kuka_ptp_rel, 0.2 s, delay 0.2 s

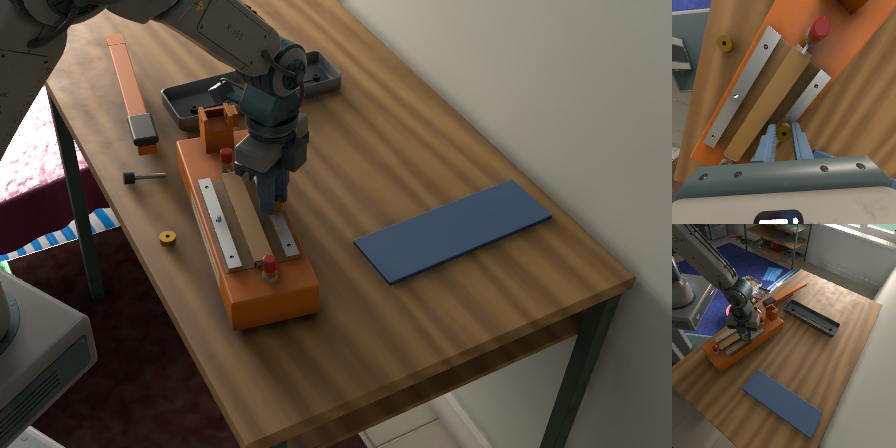R joints 57 28 36 116 -24 43 -98, 452 -223 88, 1 0 -100, 100 1 1, 21. Torso joints 449. Base. Camera -327 -757 909, 64 36 -68, 52 -86 4

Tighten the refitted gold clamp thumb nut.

PTP_REL {A1 -5.32, A2 -0.95, A3 -6.54, A4 -0.12, A5 4.39, A6 -0.64, A7 21.78}
GRIP(0.3)
